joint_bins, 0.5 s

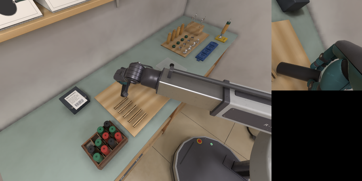R joints -20 90 182 -28 -57 9, 793 185 981, 7 -37 -93, 98 20 -1, 22, tips 14 28 121, 24 64 123, 7 67 122, -9 26 69, -16 30 58. Torso joints 676. Base. Camera 438 480 1538, 39 -43 -81, -74 -67 0

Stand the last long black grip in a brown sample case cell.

114 119 137 67 135 119 19 128 128 128 128 128 128 128 128 128 128 128 128 128 128 128 128 128 128 128
